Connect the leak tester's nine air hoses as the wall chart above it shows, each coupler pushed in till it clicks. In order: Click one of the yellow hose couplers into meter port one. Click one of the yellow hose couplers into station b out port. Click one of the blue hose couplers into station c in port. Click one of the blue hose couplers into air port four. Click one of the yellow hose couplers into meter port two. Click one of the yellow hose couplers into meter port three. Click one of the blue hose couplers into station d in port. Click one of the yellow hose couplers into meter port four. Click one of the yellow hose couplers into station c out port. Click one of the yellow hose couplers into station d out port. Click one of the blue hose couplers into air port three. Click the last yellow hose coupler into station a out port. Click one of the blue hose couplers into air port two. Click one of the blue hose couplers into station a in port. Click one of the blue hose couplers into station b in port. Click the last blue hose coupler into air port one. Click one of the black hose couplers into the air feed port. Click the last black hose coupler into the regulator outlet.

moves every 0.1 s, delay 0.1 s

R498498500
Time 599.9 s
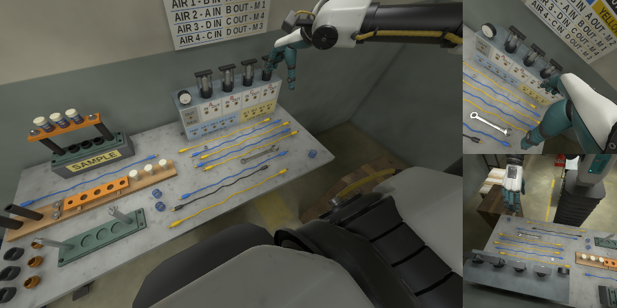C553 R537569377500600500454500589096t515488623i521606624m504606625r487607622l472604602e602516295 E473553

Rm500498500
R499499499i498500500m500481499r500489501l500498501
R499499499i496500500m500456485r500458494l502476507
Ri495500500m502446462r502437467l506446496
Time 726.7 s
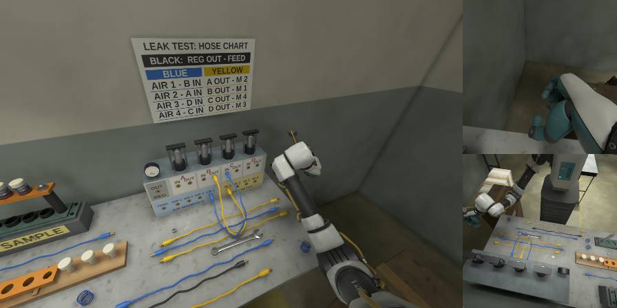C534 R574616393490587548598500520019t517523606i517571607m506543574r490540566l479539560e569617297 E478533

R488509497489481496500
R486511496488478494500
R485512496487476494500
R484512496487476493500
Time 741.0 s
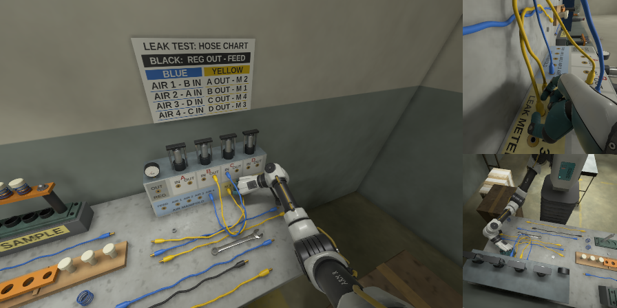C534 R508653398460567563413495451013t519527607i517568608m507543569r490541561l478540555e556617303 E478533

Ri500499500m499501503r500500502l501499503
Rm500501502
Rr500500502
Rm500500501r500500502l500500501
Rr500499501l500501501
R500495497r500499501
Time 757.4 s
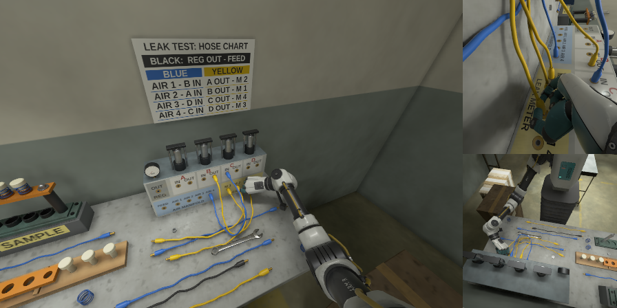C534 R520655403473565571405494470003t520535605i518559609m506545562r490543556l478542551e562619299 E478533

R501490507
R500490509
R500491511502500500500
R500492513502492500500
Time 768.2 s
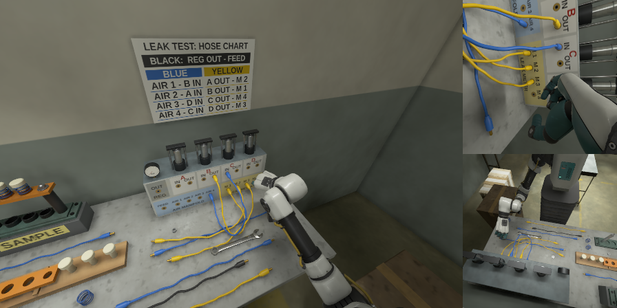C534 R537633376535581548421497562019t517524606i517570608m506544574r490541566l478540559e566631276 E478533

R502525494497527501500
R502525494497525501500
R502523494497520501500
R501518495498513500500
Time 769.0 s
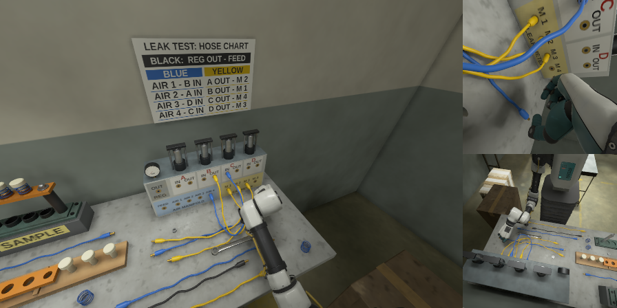C534 R540648372550584521461500592019t517524606i517570608m506544574r490541566l478540559e545637270 E478533

hold
hold
hold
R499499500
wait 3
R503504501502499496500
R508511503503499492500
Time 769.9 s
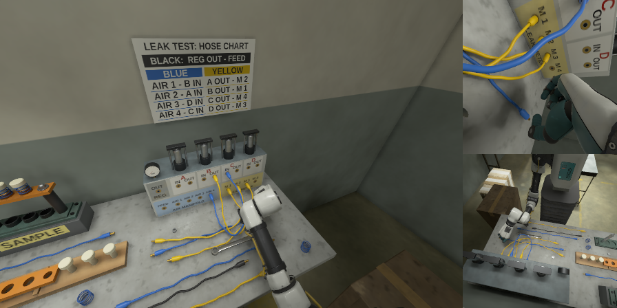C534 R540649372550584521461500592019t517524606i517570608m506544574r490541566l478540559e545637270 E478533

R513520504505499487500
R517523506507499484500
R516525505506499486500
R513521505504499491500
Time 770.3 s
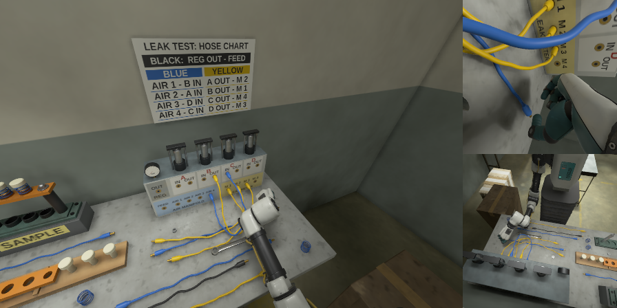C534 R546656374562574527460500592019t517524606i517570608m506544574r490541566l478540559e545638266 E478533

R508518503
R504512501501500498500
R500506500
R499501499501500500500
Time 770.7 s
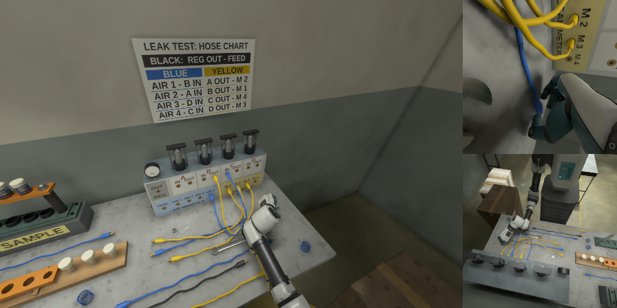C534 R550663376568567530460500591019t517524606i517570608m506544574r490541566l478540559e547638265 E478533

hold
hold
hold
Rt500505500i500495500
hold
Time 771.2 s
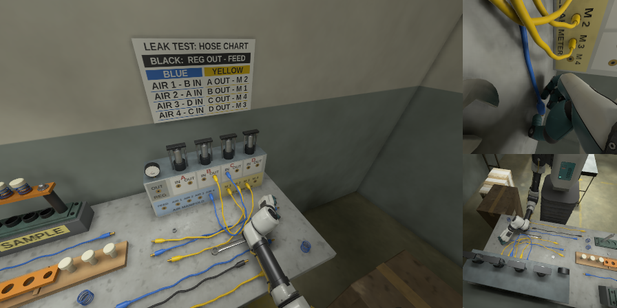C534 R550664376568567530460500591019t517524606i517570608m506544574r490541566l478540559e547638264 E478533

Ri500495500
Ri500495500
Rt500501500i500495500
Rt500502500i500495500
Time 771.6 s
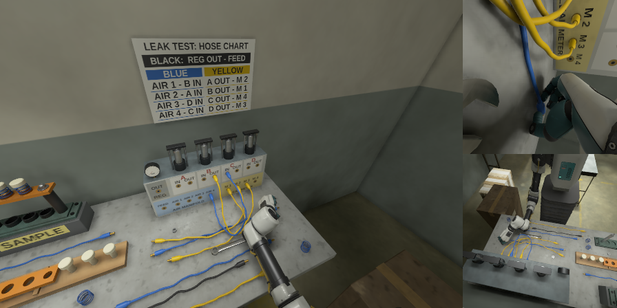C534 R550664376568567530460500591011t517529606i518564608m506544574r490541566l478540559e547638264 E478533

Rt500503500i500495500
Rt500504500i500495500
Rt500504500i500497500
Rt501504498i501495497m500500499r500500499
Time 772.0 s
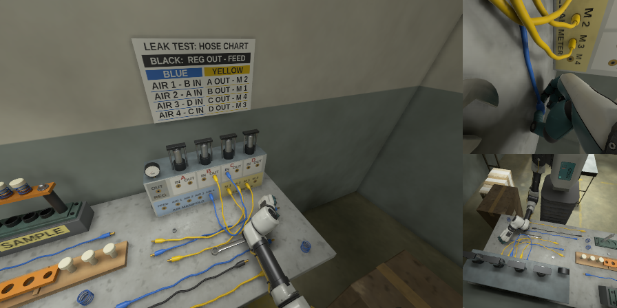C534 R550664376568567530459500591005t517531607i518559608m506543574r490541566l478540559e547638264 E478533

Rt502514492i503486490m500500497r500500497l501500498
Rt503522486i505478484
Rt503519489i504481487m500500497r500500497l501500497
R499500499i503480486m500500497r500500497
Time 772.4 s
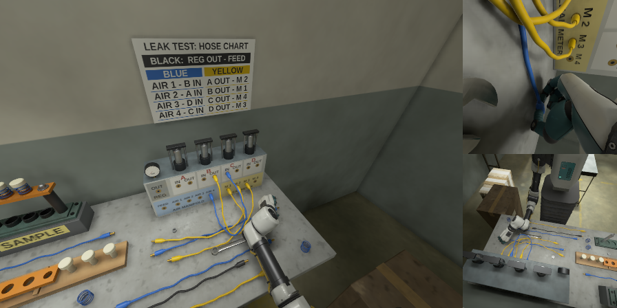C534 R550664376568567530459500591004t518533606i520559608m506544572r490541564l479540558e547638264 E478533

Rt502516491i503483489m500500497r500500497l501500498
Rt501512493i503487492m500500497r500500497l500500498
Rt501514491i503484490m500500497r500500497l500500498
Rt502516490i502482488m500500497l500500498
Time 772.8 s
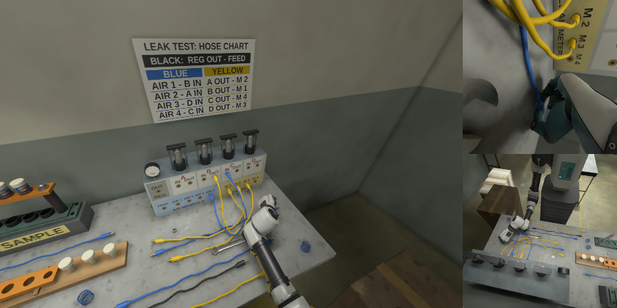C534 R550663376568567530459500591004t518533606i520559608m506544568r490540561l479540555e547638264 E478533

Rt502518489i501480486m500500497r500501497l500501498
Rt503521487i504478484m500500497l500501498
Rt503523484i504476481m500501498
R500499500i505476481r499501499l500501499
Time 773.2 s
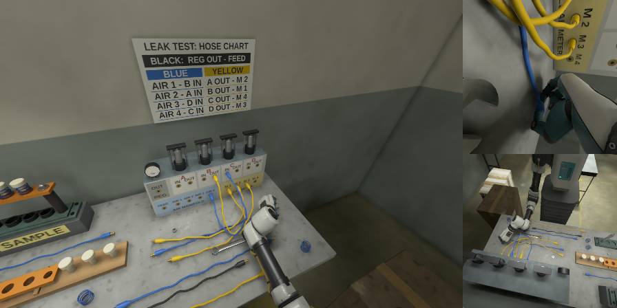C534 R550664376568567530459500591004t518533606i519559608m506544564r490541557l479541552e547638264 E478533

R500496500m500501499l500501499
R500491499r500501499
R499484495500498500500t503522485i505478483r500501499
R500481487500495500500t501518488i504481487m500501499r500501499l500501499
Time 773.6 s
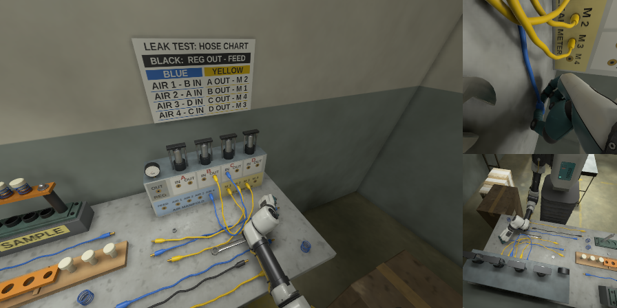C534 R550663376568567530459500591004t519533607i518559608m506545563r490542556l478542551e547638264 E478533

R502483474500490500500t500513491i503485490m500501498r500501498l500501498
R503486462500485500500t499510494i502488493
R504488453500481500500m500499500r500501500l501500500
R503489450500479499500t499513492i503485491
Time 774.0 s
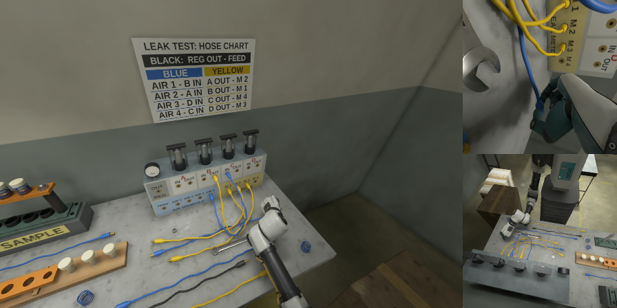C534 R551657367563567539448500585005t519533607i518559608m506546561r490543554l478543549e555638255 E478533

R498489453500478499500t500515490i504483489m500500501l500499501
R490487459500476500500t501518489i504481487m500500501
R478482468500474501500t502520487i504479484
R469479478500474500500t502522485i505477482
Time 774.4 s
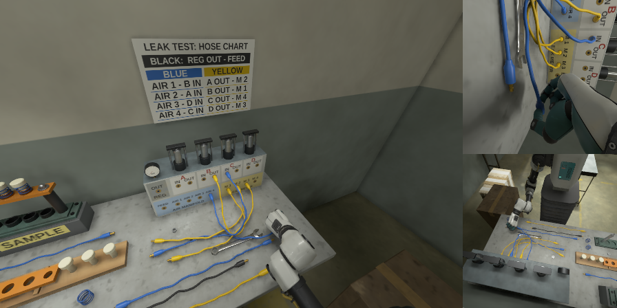C534 R550652350549566557424500565004t518533606i518559608m506545562r490544555l478542550e576631237 E478533

R469474492499479500500t502524484i505476481
R474471506499484500500
R482468521499490500500
R488467531500493500500t502522485i505478483
